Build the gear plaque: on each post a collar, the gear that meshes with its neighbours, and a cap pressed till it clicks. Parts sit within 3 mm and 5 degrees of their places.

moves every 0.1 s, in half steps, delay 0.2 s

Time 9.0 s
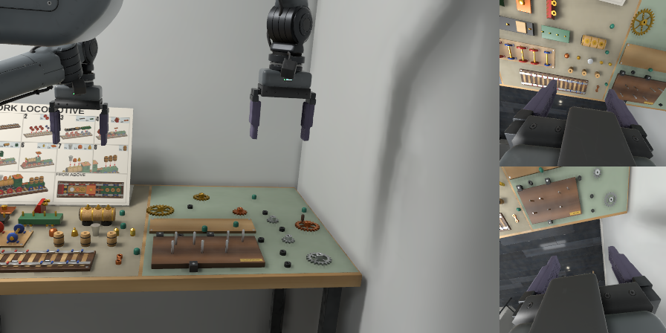C516 R519549475500600500599500516094e561446425 L406569511500600500599500516094e374537430

hold
R500494500 L500494500
R500482500e500482500 L500482500e500482500
R500466500e500466500 L500466500e500464500
R500454502e500456500 L500454502e500456500
R500450500e500452498 L500450500e500458502
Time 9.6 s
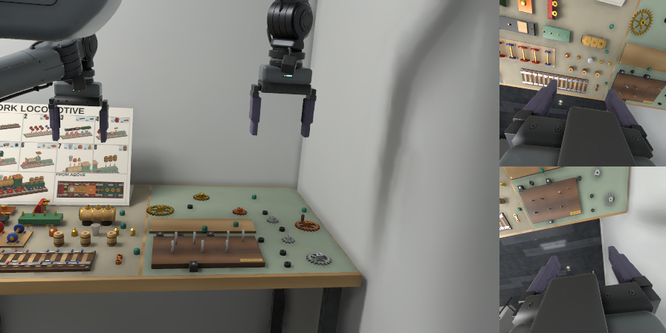C516 R518545475500600500599500516094e561442425 L407564511500600500599500516094e374533431

R500452500e500454498 L500452500e498458502
R500458500e500458500 L500460500e500460500
R500462500e500460500 L500462500e500460500
R500462500e500462500 L500462500e500460500
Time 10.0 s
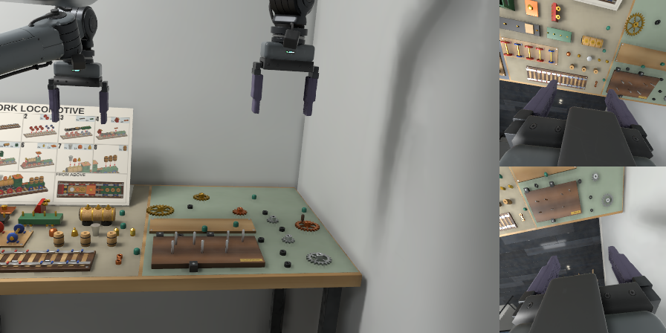C516 R518534475500600500599500516094e561432425 L406553511500600500599500516094e374523431

R500466500e500466502 L500466500e500462498
R500480500e503474504 L500480500e501468496
Re501488504
hold
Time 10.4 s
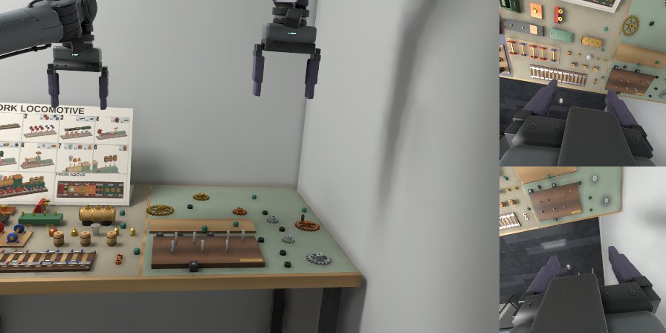C516 R518528475500600500599500516094e561424425 L407547511500600500599500516094e374515431

hold
L500496500
hold
L498500500
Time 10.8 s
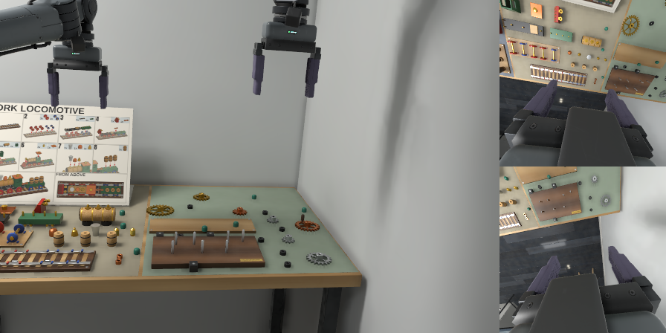C516 R518528475500600500599500516094e561424426 L407547511500600500599500516094e374515430

L494506499
L487516496500498502500
L478528491501498504500e491514481
L470538489501496504500e491520471
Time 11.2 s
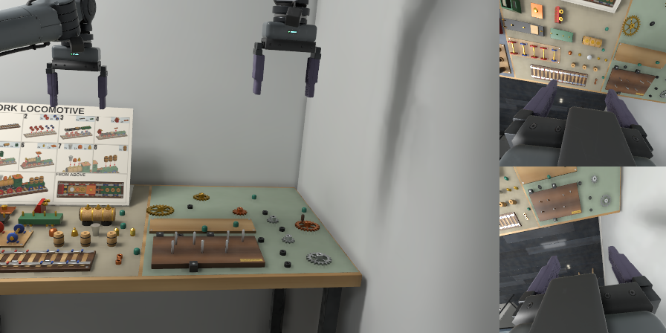C516 R518528475500600500599500516094e561424426 L405549510499600500599501517094e373516430

L463548482501496504500e486524464
L456558477503496506500e481526459
L450566470503494506500e478528451
L447570462503494504500e477528445
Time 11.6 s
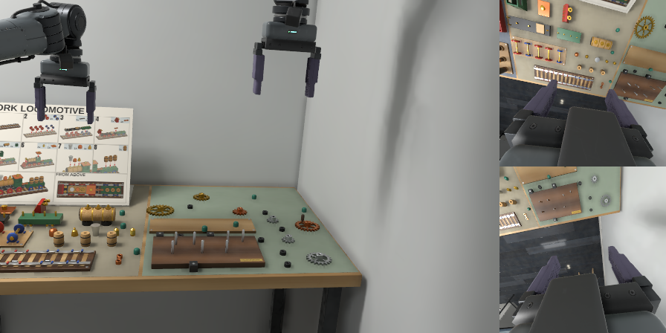C516 R518528475500600500599500516094e561424426 L396561506495600502598505520094e370521422

L446572454504496501500e476528439
L448572446504496499500e477526435
L451572435502496500500e477522433
L453568427502496498500e475518433
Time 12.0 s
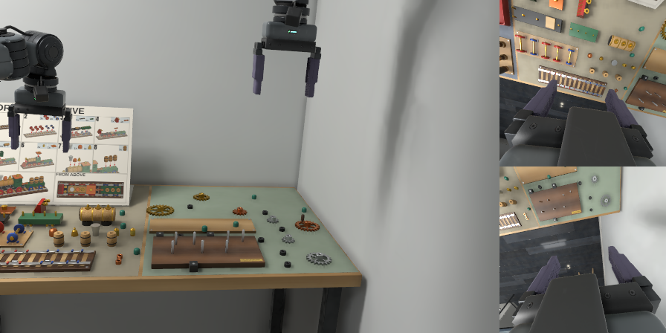C516 R518528475500600500599500516094e561424426 L384577495494600504597505524094e365527409

L457562422499498496500e477516433
L461554421497498496500e480512438
L465548421497498494500e481508444
L470540426497498494500e484504450
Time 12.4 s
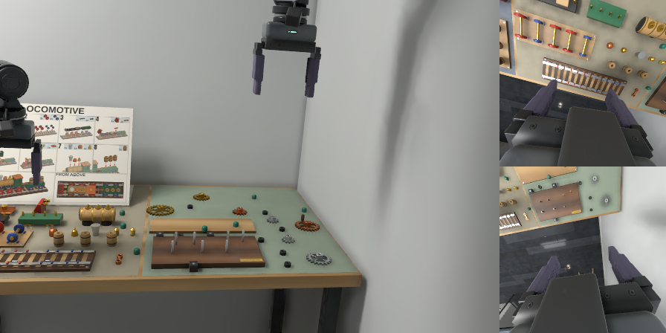C516 R518528475500600500599500516094e561424426 L375590478496600503596503526094e359530394

L475530433495498495500e487502458
L481522446e492500467
L488514462496500499500e494500477
L492508477498500498500e500500488
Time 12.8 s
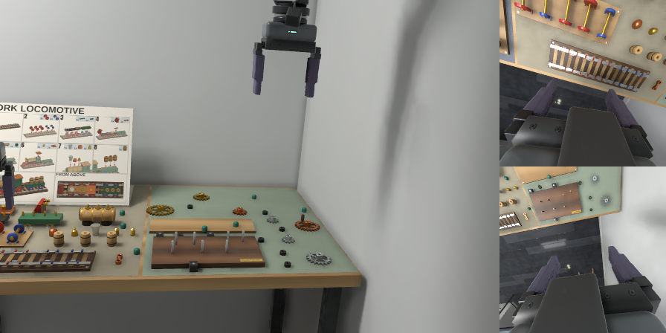C516 R518528475500600500599500516094e561424426 L369596464499600501596500527094e355531384

L499504492
hold
hold
hold
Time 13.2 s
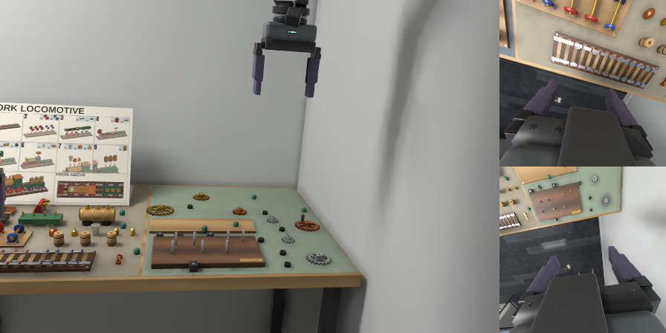C516 R518528475500600500599500516094e561424426 L369597462500600500596500527094e354531383

B500500499
B502501495
B504501489
B505501482
B507502476
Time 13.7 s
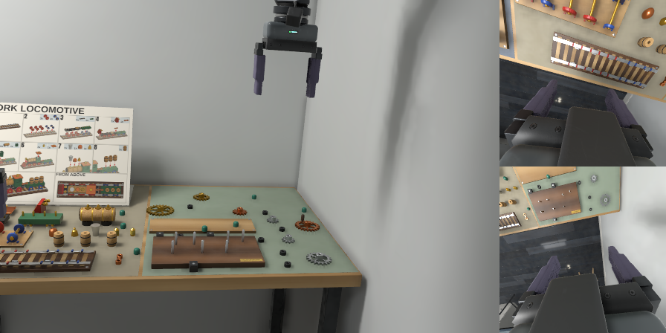C516 R520528474500600500599500514094e561424424 L370597465500600500597500525094e354531385

B509503470
B511503464
B513504459
B514504454
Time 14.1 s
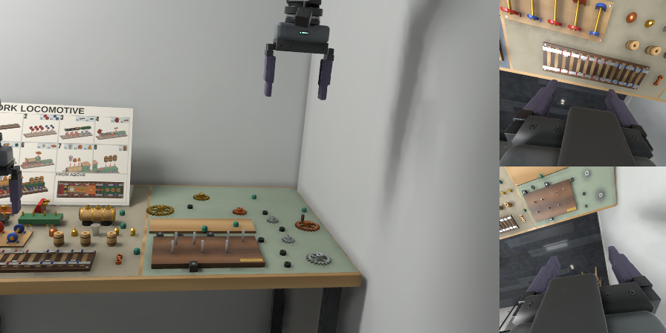C516 R527528468500600500600500504094e563424415 L377597473500600500599500515094e353531394

B515504448
B517505443
B519505439
B520505436
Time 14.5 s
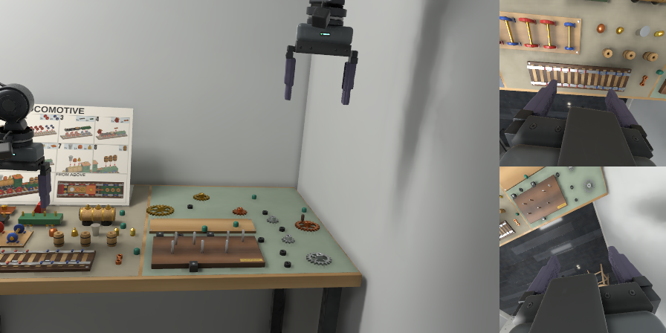C516 R536528456500600500599500487094e563424399 L390597486500600500600500498094e353531412

B521505432
B522506427
B523506424
B524506422
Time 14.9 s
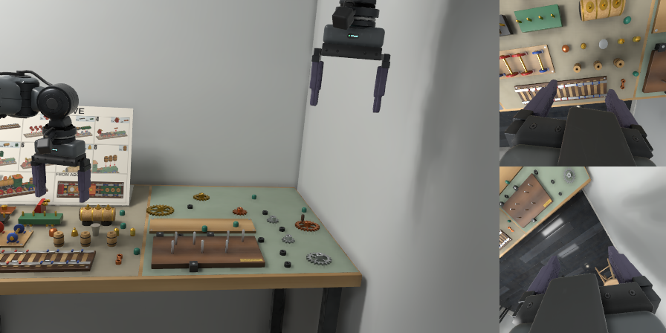C516 R545528442500600500595500469094e560424378 L406597499500600500598500480094e357531435

B524506421
B525506419
B525506417
B526507416
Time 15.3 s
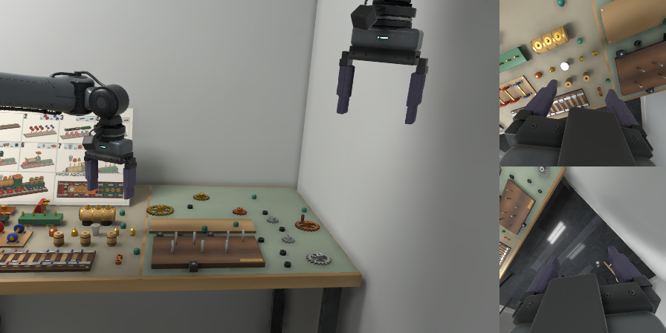C516 R552528418500600500583500444094e551424355 L434597511500600500589500454094e368531459

B526507416
B525506417
R500498498 B525506418
B525506419
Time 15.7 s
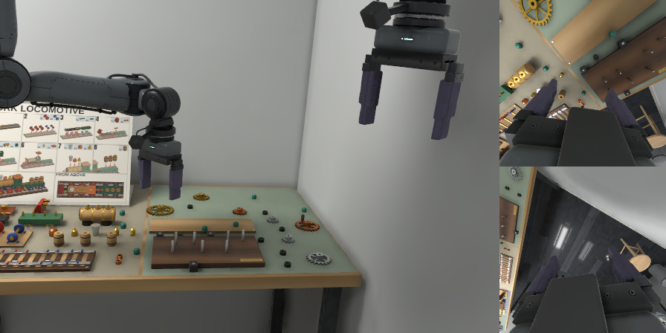C516 R553528397500600500568500427094e536424334 L459597515500600500576500435094e385531482

B524506421
B524506423
B523506425
B522506428
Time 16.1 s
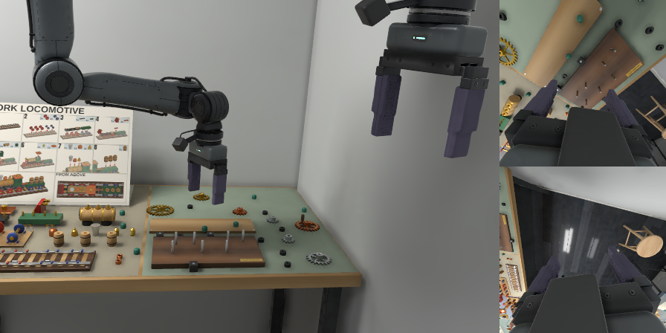C516 R549528375500600500548500412094e517424319 L487597512500600500558500418094e407531498

B521505431
B519505435
B518505440
B517505445
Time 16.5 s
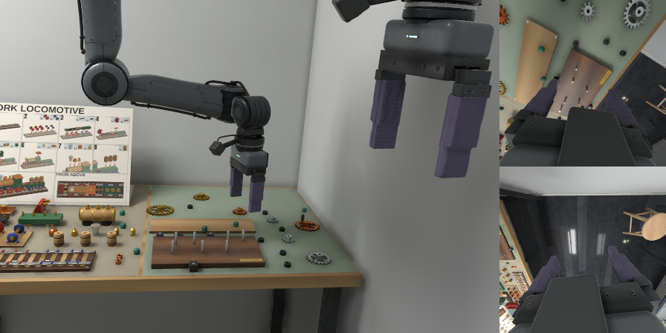C516 R541528357500600500529500404094e497424309 L509597504500600500539500408094e429531508

B516504449
B514504454
B512504460
B510503465
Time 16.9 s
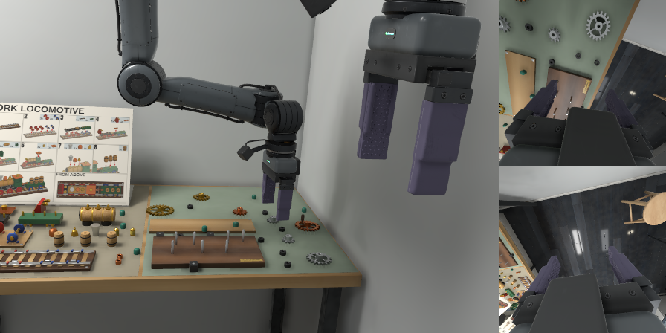C516 R533528345500600500513500401094e482424305 L525597495500600500524500403094e446531512

B509502471
B507502477
B505502483
B503501489
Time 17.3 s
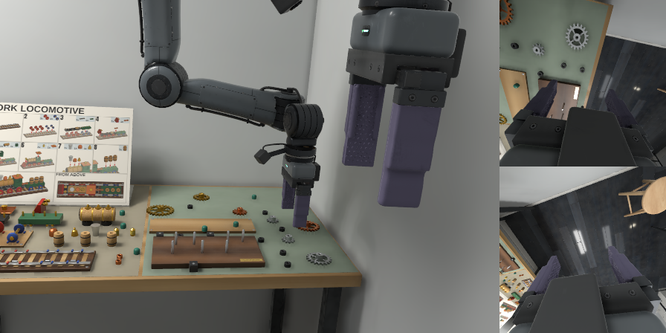C516 R527528339500600500504500400094e473424304 L533597489500600500515500401094e456531513

hold
hold
hold
hold
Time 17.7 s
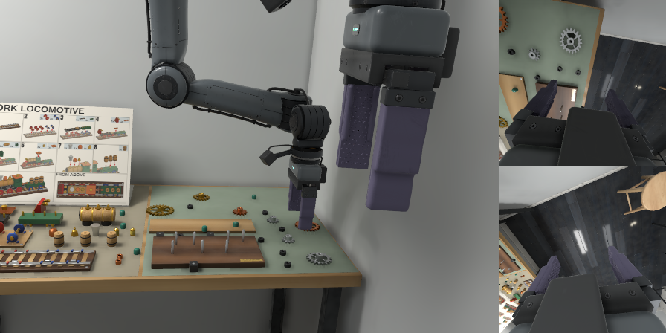C516 R525528338500600500502500400094e471424303 L534597488500600500513500401094e458531513

hold
L495532505500500500460
L489566510500502500460
L486578516500502500460
L488572512
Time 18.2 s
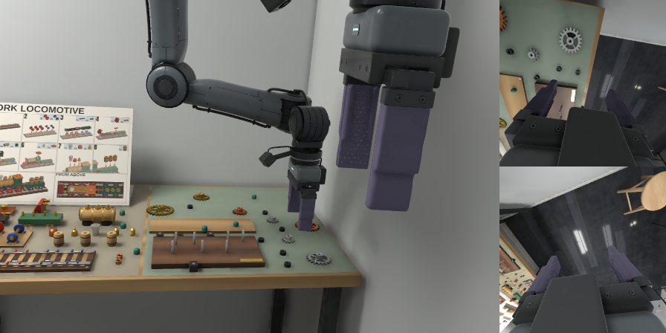C516 R525528338500600500502500400094e471424303 L533604489500600500512500401094e460530523

L493544507500500500460
L497516505500500500460
L500502500498500498472
hold
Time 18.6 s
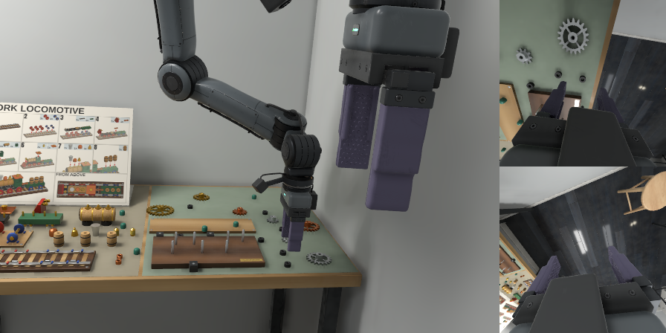C516 R526528338500600500502500400094e471424303 L532614491500600500512500401040e463528529

L500498500500500500500
hold
hold
hold
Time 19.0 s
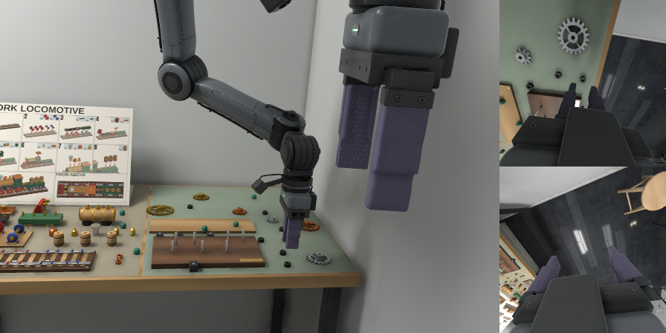C516 R526528338500600500502500400094e471424303 L532614491500600500512500401026e462528530

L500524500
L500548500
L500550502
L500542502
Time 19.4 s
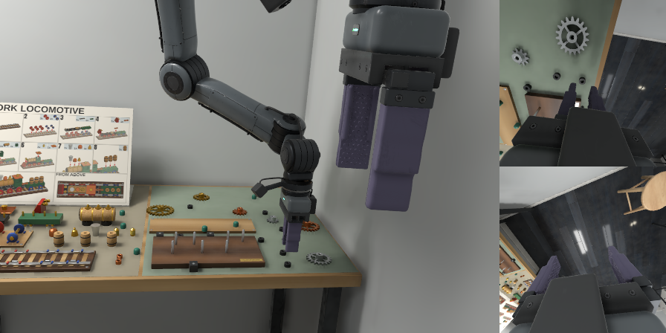C516 R526528338500600500502500400094e471424303 L532620491500600500512500401026e464527530

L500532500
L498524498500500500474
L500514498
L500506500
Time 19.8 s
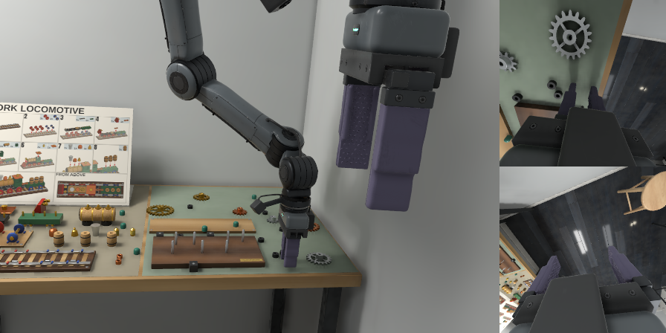C516 R526528338500600500502500400094e471424303 L532627491500600500512500401026e468527530

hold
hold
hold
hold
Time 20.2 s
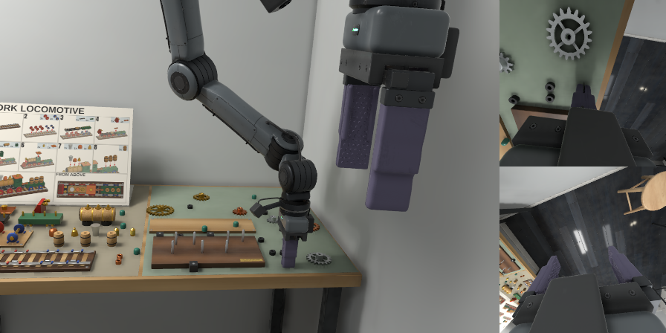C516 R525528338500600500502500400094e471424303 L532628491500600500512500401000e468527530

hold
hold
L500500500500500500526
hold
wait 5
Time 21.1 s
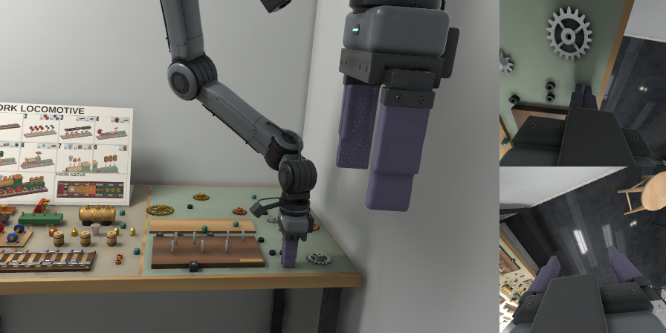C516 R526528338500600500502500400094e471424303 L532628491500600500512500401026e468527530

hold
L500490500
L500472500
L500452500
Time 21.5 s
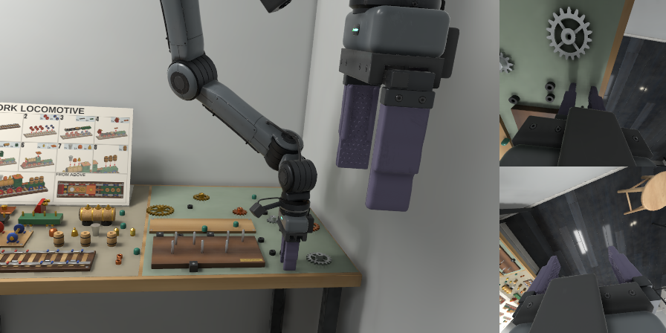C516 R526528338500600500502500400094e471424303 L531627491500600500512500401026e467527530

L500438498
L500448498e483502497
L500474500
L500490502
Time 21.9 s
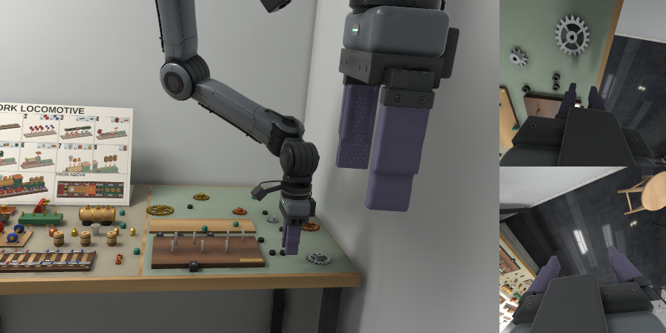C516 R525528338500600500502500400094e471424303 L531616490500600500512500401026e463528530

hold
hold
hold
L486490527
L470484554
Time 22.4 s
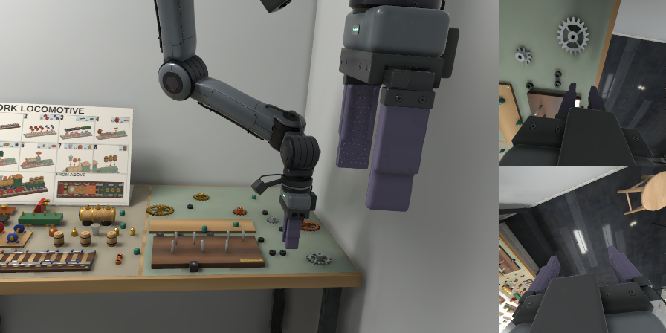C516 R526528338500600500502500400094e471424303 L531614491500600500512500401026e462528530

L460498567
L465512558
L479512534
L494504511
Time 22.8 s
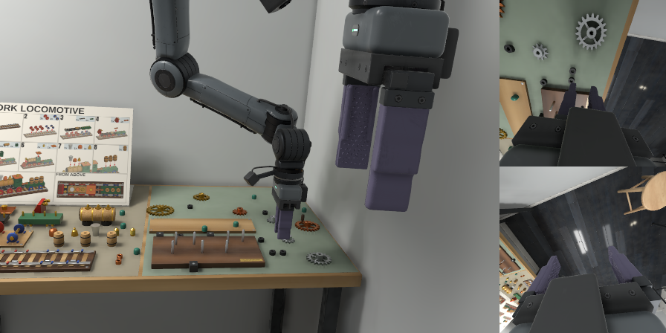C516 R525528338500600500502500400094e471424303 L524614503500600500512500401026e454526537

L500500500
hold
L500504500
L500524500
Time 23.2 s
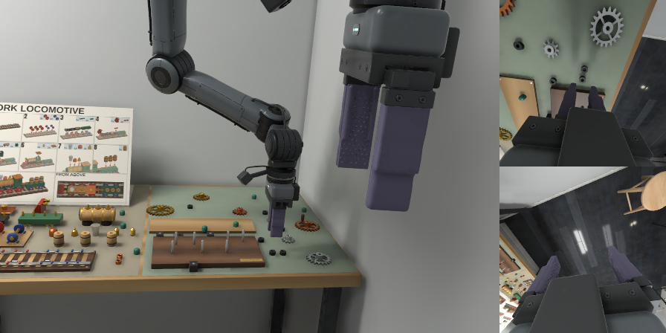C516 R526528338500600500502500400094e471424303 L523614505500600500512500401026e453525538

L500544500
L500548502
L500542500
L500532500
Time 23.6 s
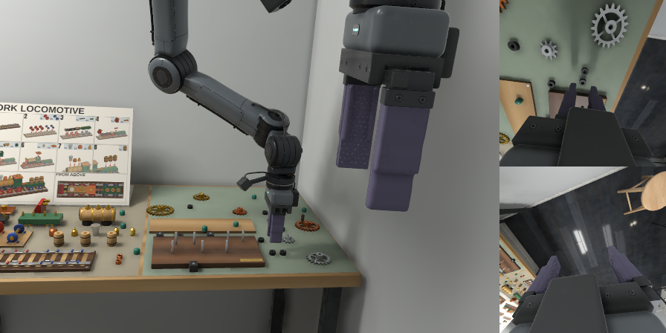C516 R525528338500600500502500400094e471424303 L523622505500600500512500401026e456525539

L500524500500500498474
L502514500
L500506500500500500500
hold
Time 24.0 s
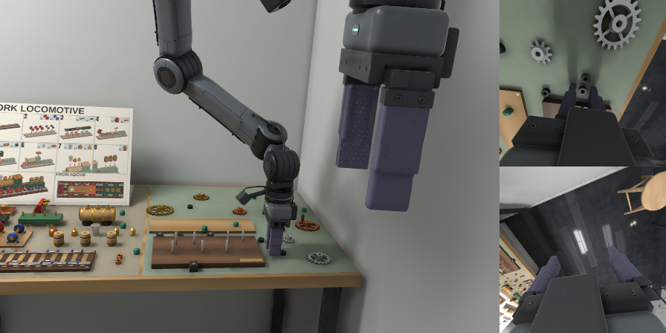C516 R526528338500600500502500400094e471424303 L524628505500600500512500401026e458525539

hold
hold
hold
hold
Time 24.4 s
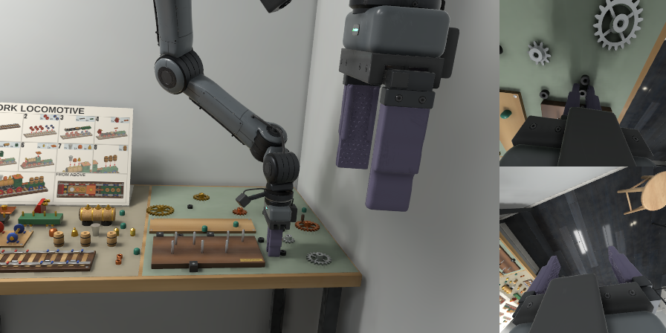C516 R526528338500600500502500400094e471424303 L524628505500600500512500401014e458525539

L500480500
L498460498
L492458499
L483462495e479496508
L470452489
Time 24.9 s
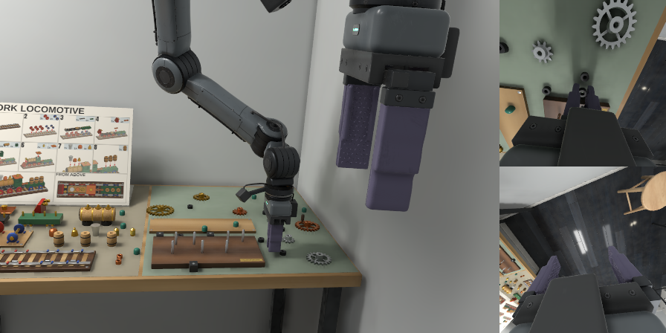C516 R526528338500600500502500400094e471424303 L523622505500600500512500401014e455525539

L455444485
L436460480
L423482476
L421498475
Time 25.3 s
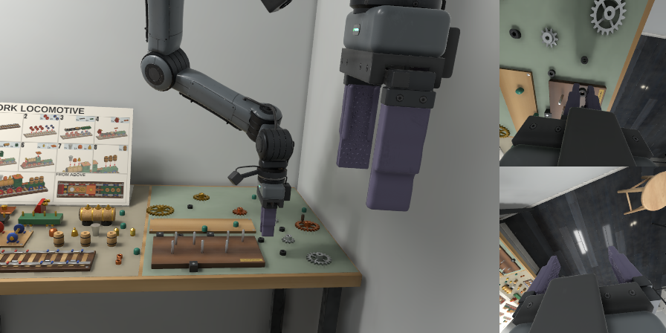C516 R526528338500600500502500400094e471424303 L515611502501600500512500401014e445523541

L425504474
L444504481
L466504489
L485502496
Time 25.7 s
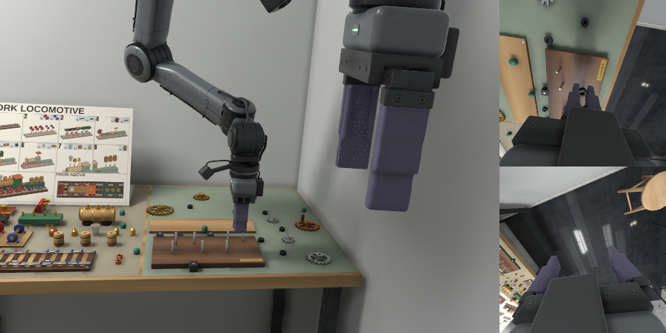C516 R525528338500600500502500400094e471424303 L499611497500600500512500401014e437519546

hold
hold
hold
L502512500
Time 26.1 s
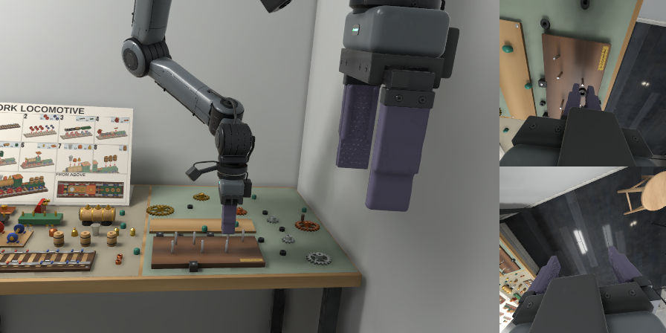C516 R526528338500600500502500400094e471424303 L496611496500600500512500401014e436518548

L502522500
L502524500
L500522502
L500524500
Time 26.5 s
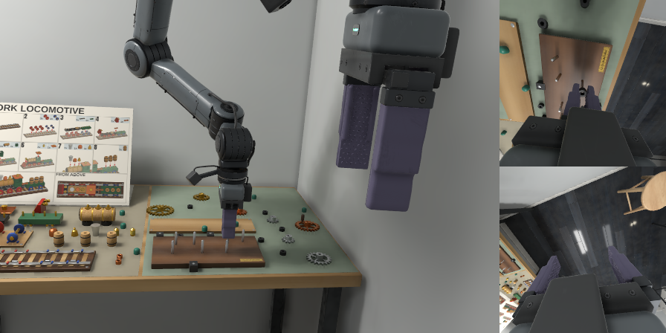C516 R526528338500600500502500400094e471424303 L496615496500600500512500401014e438519547

L500526500
L500528500e518504501
L500530500
L502524500
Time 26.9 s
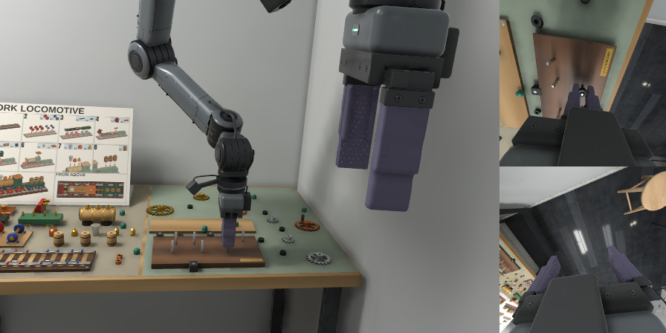C516 R525528338500600500502500400094e471424303 L496621496500600500512500401014e441519548

L500514500500500500510
L500506500
hold
hold
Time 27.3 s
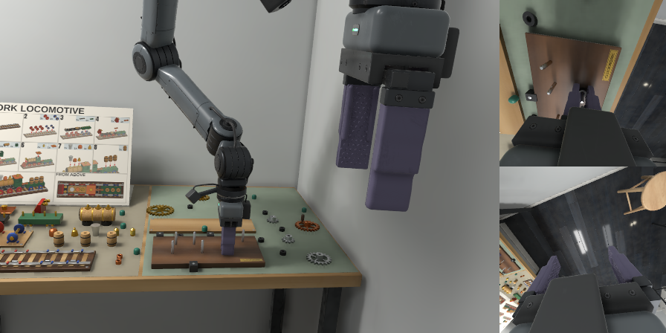C516 R525528338500600500502500400094e471424303 L496624496500600500512500401014e442520547

hold
hold
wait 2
L500486500
L500472500
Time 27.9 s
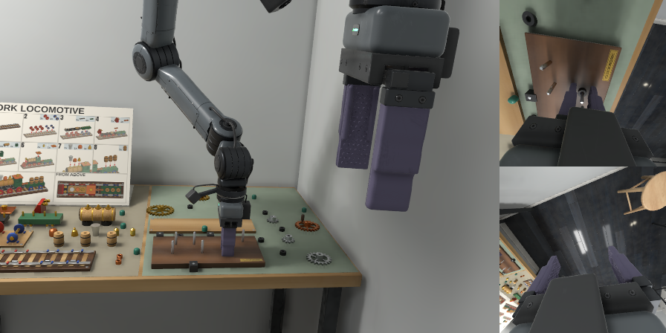C516 R526528338500600500502500400094e471424303 L496624496500600500512500401024e442520547

L500460500
L502454500
L515462504
L530476509
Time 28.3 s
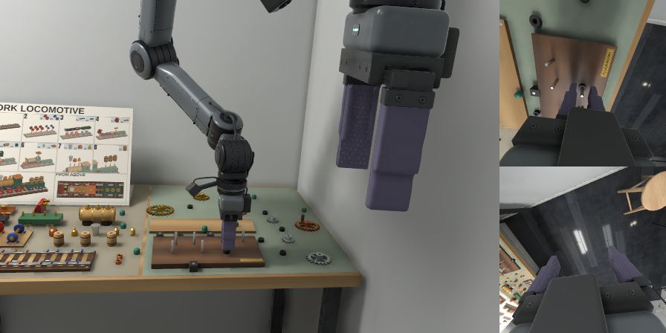C516 R525528338500600500502500400094e471424303 L496617496500600500512500401024e439519548

L555482515
L576486520
L587492524e549526466
L585500524e560522472
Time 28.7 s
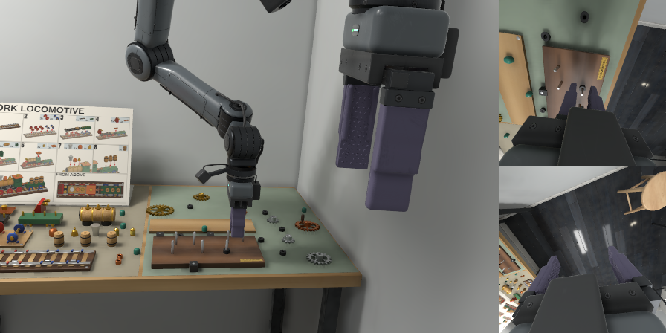C516 R525528338500600500502500400094e471424303 L505612498500600500512500401024e441522542

L583508523e563516477
L576512520e564510483
L558512517
L532510511
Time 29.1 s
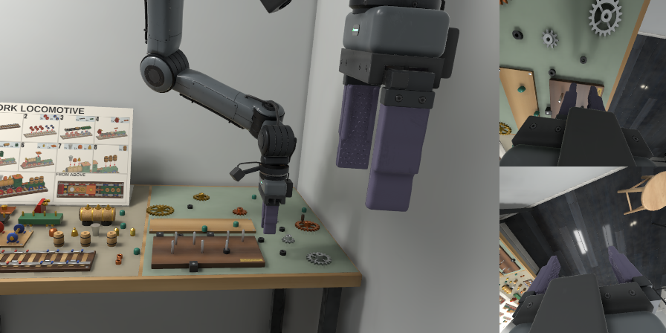C516 R526528338500600500502500400094e471424303 L526613504500600500512500401024e455526537

L511506504
hold
hold
L500500500
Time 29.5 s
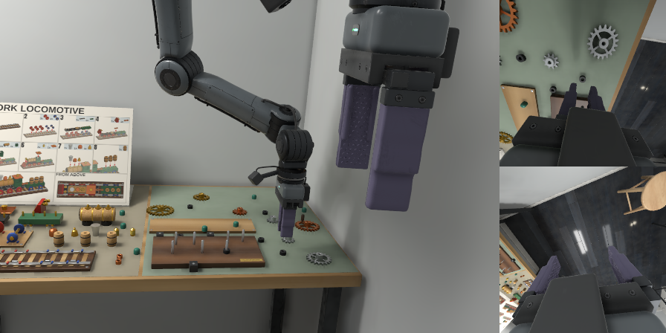C516 R526528338500600500502500400094e471424303 L530614505500600500512500401024e459526537

L500504500
L500524500
L498544500
L498548500
